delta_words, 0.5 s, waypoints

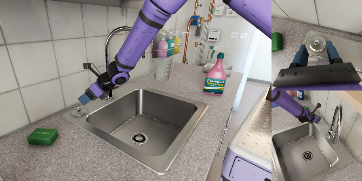R -209 307 617, -77 63 12, 17 2 98, 52. Camera 1298, 0 40 91, 100 -1 0

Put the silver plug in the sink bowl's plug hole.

R left 3 down 1 away 1 tipleft 1
